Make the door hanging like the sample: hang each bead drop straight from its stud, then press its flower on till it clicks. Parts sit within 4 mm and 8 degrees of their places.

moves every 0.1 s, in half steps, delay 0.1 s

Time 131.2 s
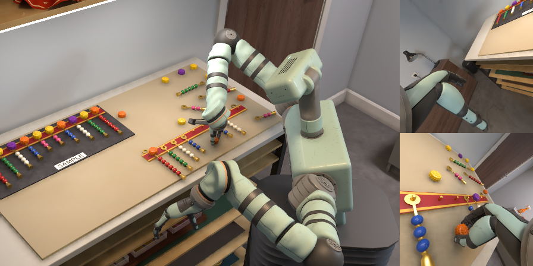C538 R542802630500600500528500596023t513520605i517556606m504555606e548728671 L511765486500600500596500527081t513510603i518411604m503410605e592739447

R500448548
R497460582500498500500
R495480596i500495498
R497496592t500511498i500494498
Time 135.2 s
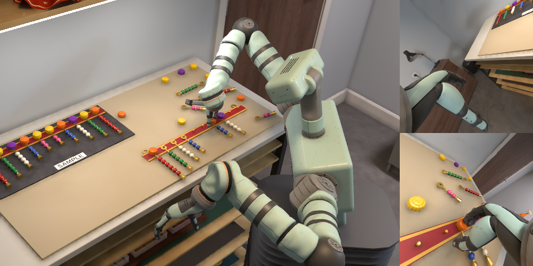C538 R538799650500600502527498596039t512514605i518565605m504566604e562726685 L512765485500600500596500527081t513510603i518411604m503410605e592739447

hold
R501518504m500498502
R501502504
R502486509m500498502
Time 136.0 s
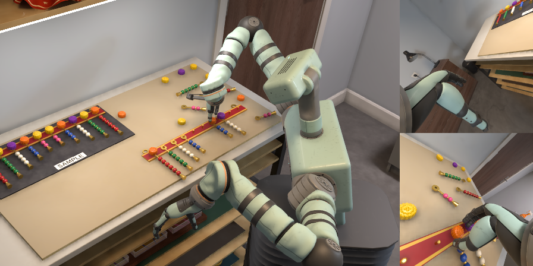C538 R540797656500600500527500596038t512513605i518565606m504564606e568726690 L512765486500600500596500527081t513510603i518411604m503410605e592739447

R501522502
R500518500
R501510502
hold
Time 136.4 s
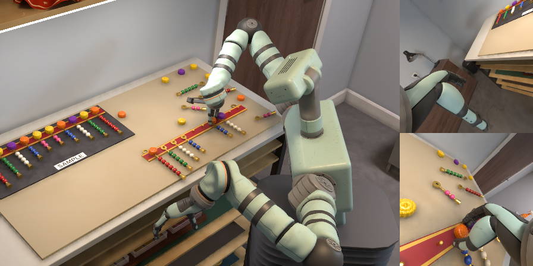C538 R540802656501600500527500596039t512513605i518565606m504564605e567728690 L511765486500600500596500527081t513510603i518411604m503410605e592739447

hold
R503498500
Rt500503500i500496500m500497500
Rt500505500i500494500m500495500
Rt500505500i500494500
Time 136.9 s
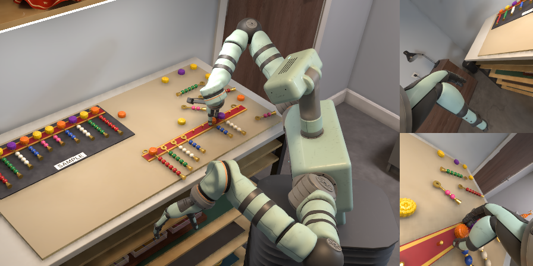C538 R540802656500600500527500596038t512514605i518564606m504564605e567728690 L511765486500600500596500527081t513510603i518411604m503410605e592739447

Rt500505500i500493500m499495500
Rt500505500i500493500m499495500
Rt500505500i500493500m500495500
Rt500499500i500499499m500495500
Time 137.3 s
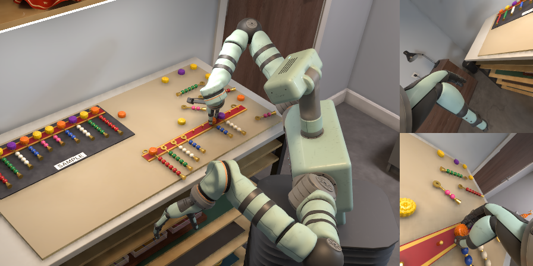C538 R540802656500600500527500596026t512519605i518557606m503558605e567728690 L511765486500600500596500527081t513510603i518411604m503410605e592739447

Rt500503500i500495499m500499500
Rt501508498i500493498m500499499
Rt501512497i500490497m500498498
Rt501510498i499492498m500498499
R503496500
R503492500
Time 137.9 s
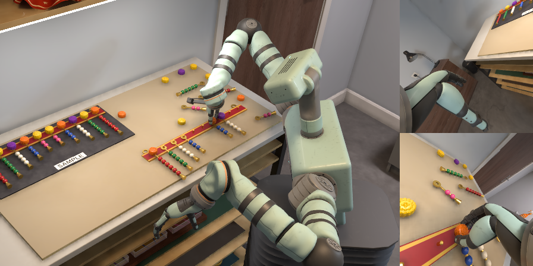C538 R540802656500600500527500596023t512520605i518556606m503556605e567728690 L511765486500600500596500527081t513510603i518411604m503410605e592739447

Ri500491498
hold
Rt501511497i500490497m500497499
Rt501512497i499490497
Rt501509498i499492498
R503498500t500503500i500498500m500499500
Rt500499500i500501500m500501500
Rt500499500i500501500m500502500
Rt500498500i500502500m500503500
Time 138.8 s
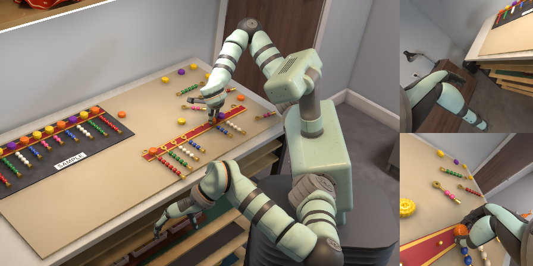C538 R540801656500600500527500596026t513519605i519557606m503557605e567728690 L511765486500600500596500527081t513510603i518411604m503410605e592739447

Rt500498500i500502500m500503500
R501492502t500495500i500507499m500506500
R500478503t500491500i500512499m500510500
R496464511i499510499m500509500
R486460534
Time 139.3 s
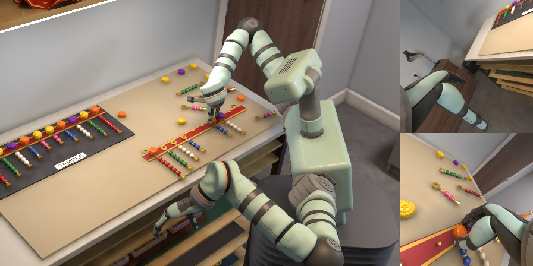C538 R540798656500600500527500596041t512512605i519566606m503565605e569726691 L511765486500600500596500527081t513510603i518411604m503410605e592739447

R473462560
R459470584
R452476600
R453480607
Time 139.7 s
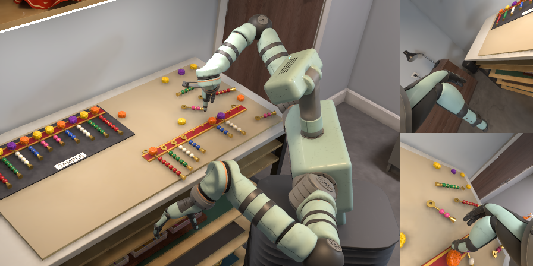C538 R532791671501600499527501596048t512509605i518569605m503569605e579727696 L511765486500600500596500527081t513510603i518411604m503410605e592739447

R455484610t500501500e523526522
R456490612e513530520
R460496614
R463502614
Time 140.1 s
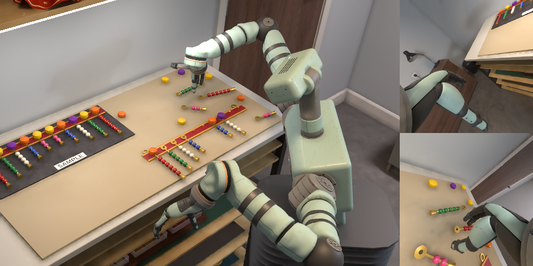C538 R523789692501600499527501596047t512509605i518569605m503569605e583731700 L511765486500600500596500527081t513510603i518411604m503410605e592739447

R464506616
R466510614
R469514612502500503500
R474514602
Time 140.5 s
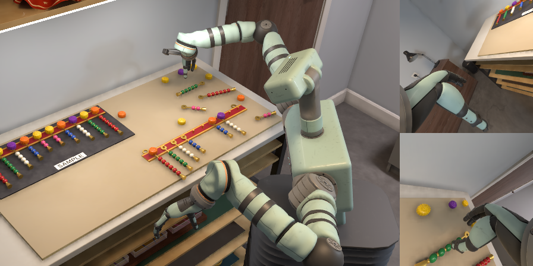C538 R514791721501600499527501596047t512510605i518569605m503569605e581735701 L511765486500600500596500527081t513510603i518411604m503410605e592739447

R482514589
R487516567
R492516545
R496508521
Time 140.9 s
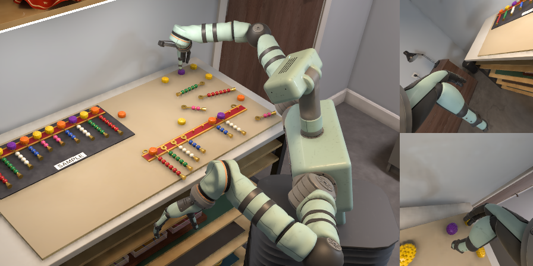C538 R510795737501600499528501596047t512510605i518569605m503569605e577737700 L511765486500600500596500527081t513510603i518411604m503410605e592739447

hold
R502498499
hold
R502500499t500502500i500497500m501497500
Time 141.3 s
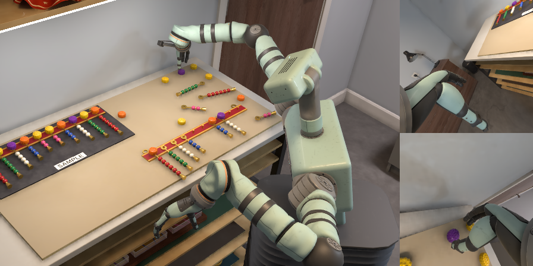C538 R510796740500600500527500596047t512510605i518569605m503569605e576738700 L511765486500600500596500527081t513510603i518411604m503410605e592739447

R502518496500502500500t500505500i500495500m501495500
R501536494i500495500m500495500
R502536496t500504500i500495500m500495500
R503526498t500504500i500495500m500495500
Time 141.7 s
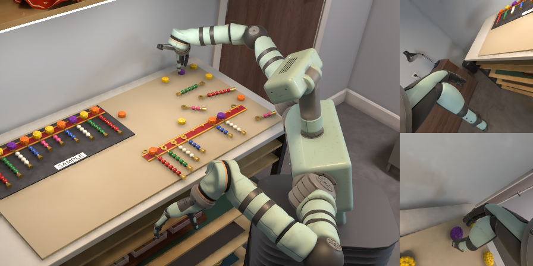C538 R509801739500600500528500596039t513513605i518565605m504565605e575740700 L511765486500600500596500527081t513510603i518411604m503410605e592739447

Rt500505500i500495500m500495500
R502500499t500505500i500495500m500495500
Rt500505500i500495500m500495500
Rt500505500i500495500m500495500
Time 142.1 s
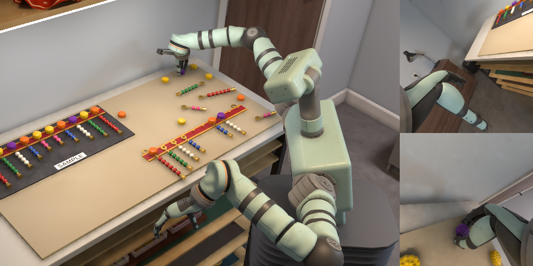C538 R509805739500600500528500596027t513519605i518559605m504558605e574741700 L511765486500600500596500527081t513510603i518411604m503410605e592739447

Rt500501500i500495500m500497500
Rt500504499i500499500m500499500
R504496499t501509498i500497499m500498499
Rt501514496i500495498m500497498
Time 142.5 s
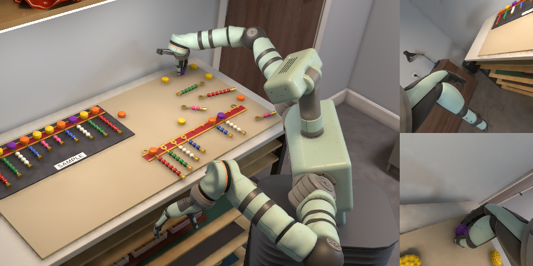C538 R509805739500600500528500596024t513519605i518556606m503556606e574741700 L511765486500600500596500527081t513510603i518411604m503410605e592739447

Ri500494498m500496498
Ri500492498m500495498
hold
hold
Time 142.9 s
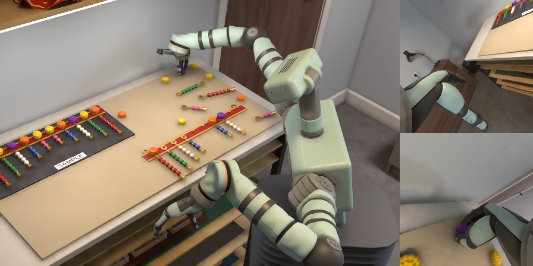C538 R510805739500600500528500596022t513522604i518556605m503557605e574741700 L511765486500600500596500527081t513510603i518411604m503410605e592739447

R502496499
R500496497
hold
R503496498
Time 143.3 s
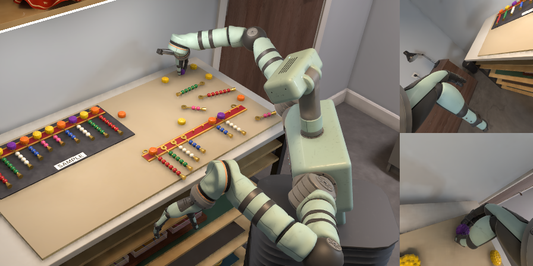C538 R509805739500600500528500596022t513521604i518556605m503556605e574741700 L511765486500600500596500527081t513510603i518411604m503410605e592739447

hold
hold
R502470496500498500500
R502446486
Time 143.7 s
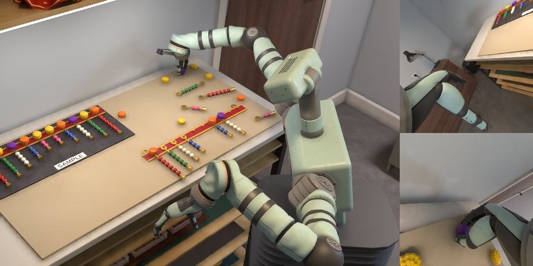C538 R509804739500600500528500596022t513521604i518556605m503556605e575740700 L511765486500600500596500527081t513510603i518411604m503410605e592739447

R502446455500492500500
R502458422500486500500
R500472398500482500500
R500484385500480500500e501478492
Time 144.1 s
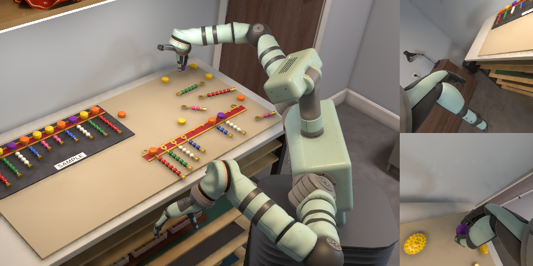C538 R509794726500600500520500598022t513521604i518556605m503556605e579736701 L511765486500600500596500527081t513510603i518411604m503410605e592739447

R500490382499480498500
R500492382499480498500
R500494382499480498500
R500496382499480498500
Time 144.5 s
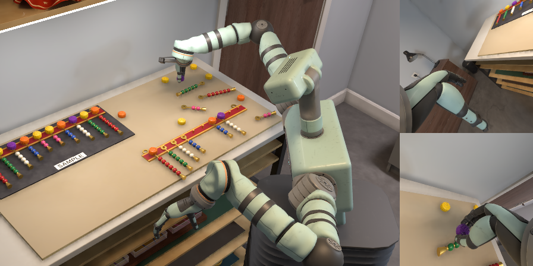C538 R508792701500600501505499600022t513521604i518556605m503556605e577732698 L511765486500600500596500527081t513510603i518411604m503410605e592739447

R500498382497480500500
R499498380497480500500
R499498380499480498500
R499500380499478498500
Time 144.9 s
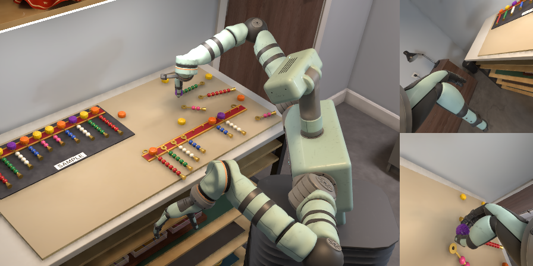C538 R508792675500600501489499599022t513521604i518556605m503556605e568727691 L511765486500600500596500527081t513510603i518411604m503410605e592739447

R500502382497478500500
R500502382497480500500
R500504382499480498500
R499506383499480498500
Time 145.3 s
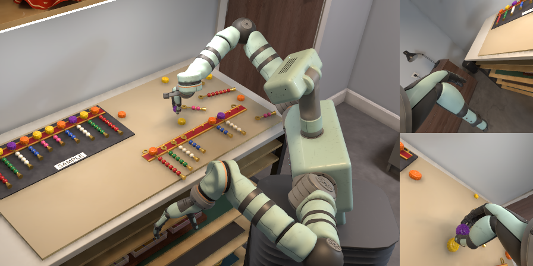C538 R507793648500600501474499596022t513521604i518556605m503556605e556724678 L511765486500600500596500527081t513510603i518411604m503410605e592739447

R499506393497480500500
R502506409497484500500
R502510432497488500500
R502512455497492500500
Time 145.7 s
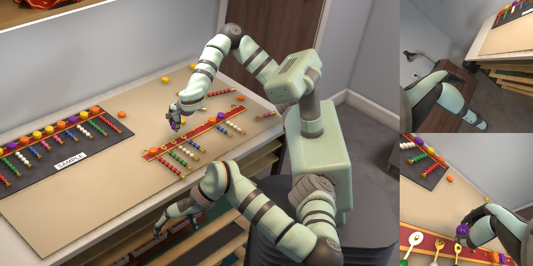C538 R506794626500600501461499592022t513521604i518556605m503556605e547724665 L511765485500600500596500527081t513510603i518411604m503410605e592739447

R501508479
R502502496498498501500
hold
hold
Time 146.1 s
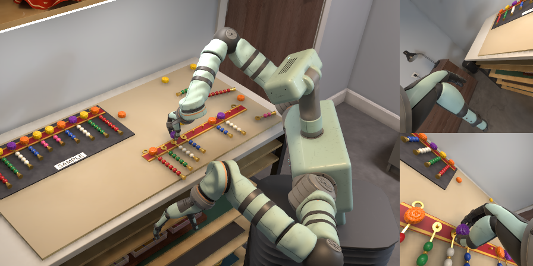C538 R506796622500600500458500591022t513521604i518556605m503556605e546725663 L511765485500600500596500527081t513510603i518411604m503410605e592739447

hold
hold
hold
R501498504
hold
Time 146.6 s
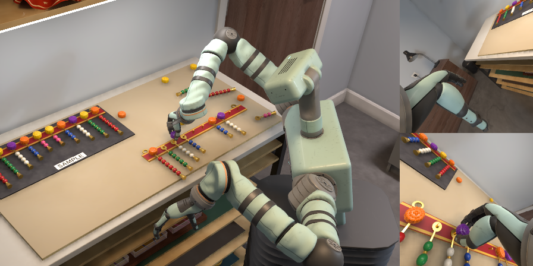C538 R506796622500600500458500591022t513521604i518556605m503556605e546725664 L511765485500600500596500527081t513510603i518411604m503410605e592739447

hold
hold
R503508500
R503520500
R501516502
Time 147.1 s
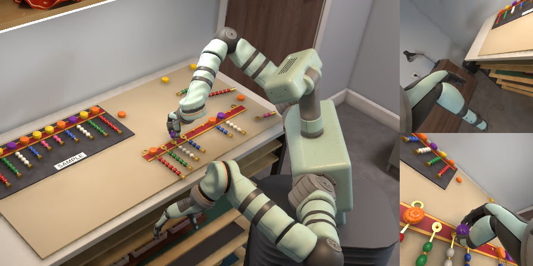C538 R506798622500600500458500591022t513521604i518556605m503556605e545726663 L511765485500600500596500527081t513510603i518411604m503410605e592739447

R500506503
R501502504
R504500505
R504500502
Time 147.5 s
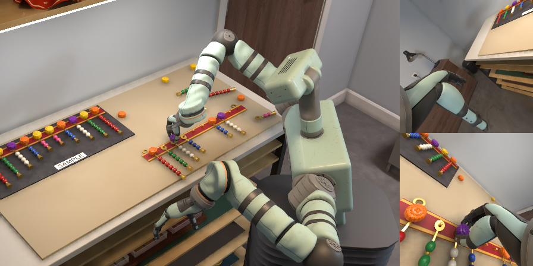C538 R506800623500600500458500591022t513521604i518556605m503556605e544727664 L511765485500600500596500527081t513510603i518411604m503410605e592739447

R503502500
hold
hold
hold
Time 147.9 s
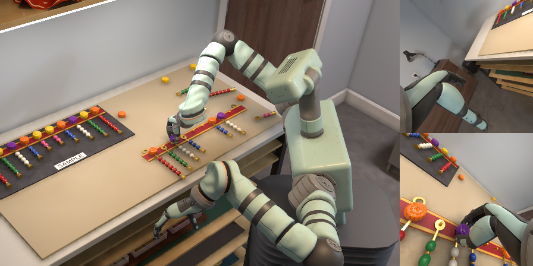C538 R506801622500600500458500591022t513521604i518556605m503556605e544728663 L511765485500600500596500527081t513510603i518411604m503410605e592739447

R503502500t501505499i499496499m500497499
R503504500t499500500i500499500m500499500
R501502502t500499500i500501500m500501500
Rt500499500i500501500m500502500
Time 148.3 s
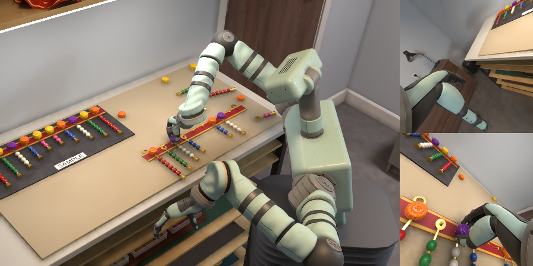C538 R506802622500600500458500591024t513520604i518557605m503557605e544728663 L511765486500600500596500527081t513510603i518411604m503410605e592739447

R503496500t500498500i500502500m500503500
R503492500t500497500i500503500m500503500
R503478500t500494500i500507500m500506500
R505466496t500496500
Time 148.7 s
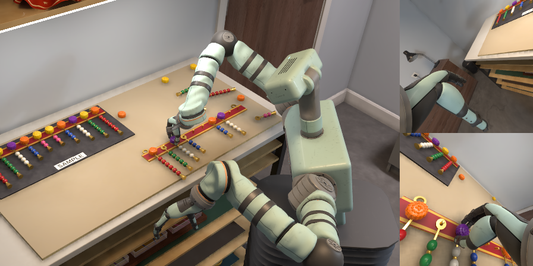C538 R506801622500600500458500591030t513518604i518560606m503560605e544727663 L511765485500600500596500527081t513510603i518411604m503410605e592739447

R512472480t500497500i500504500
R518488468
R512502477
R507512492
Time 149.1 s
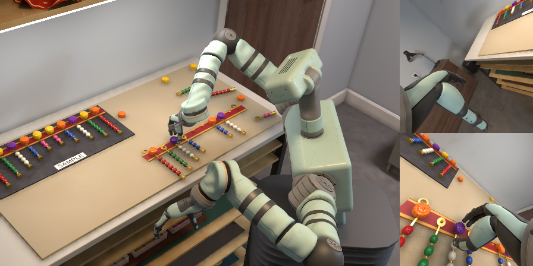C538 R509797617500600500458500591038t512514604i518565606m503565605e544725660 L511765485500600500596500527081t513510603i518411604m503410605e592739447

R503514500
R502514503
R502520503
R502524503i499500500
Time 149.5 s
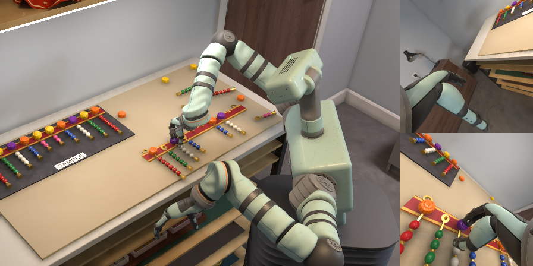C538 R509798617499600500458499591038t512514604i518565605m503565605e543726659 L512765485500600500596500527081t513510603i518411604m503410605e592739447

Ri499499500
R501522504
R501522504496502495500m501499501
R501518504i499498501m501499502
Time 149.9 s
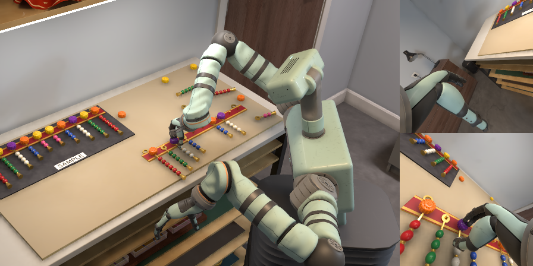C538 R509799617498600502458498591039t513514604i518566605m503565604e543726658 L512765485500600500596500527081t513510603i518411604m503410605e592739448

R501502504
R501486507m501499502
R493484523
R487490538
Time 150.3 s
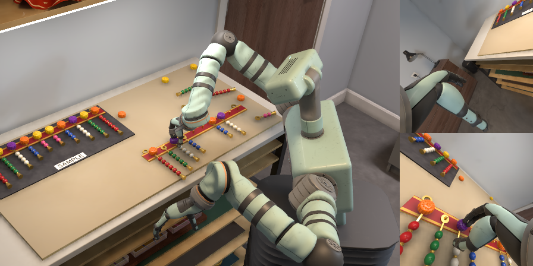C538 R508797618500600501459499591038t513514604i517564606m504564606e544725660 L511766486500600500596500527081t513510603i518411604m503410605e592739447

R493504529i501501500m500500499
R499516511
R501522502
R501520502
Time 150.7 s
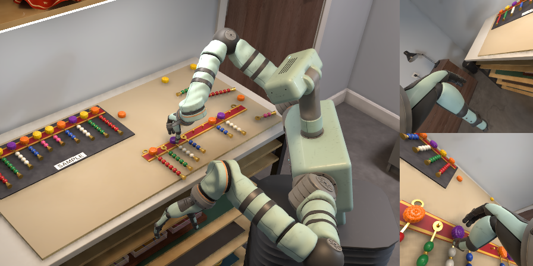C538 R506800622500600500459500591038t513514604i518565606m504564605e544727663 L512765486500600500596500527081t513510603i518411604m503410605e592739447

hold
R504500502
R504498502
hold
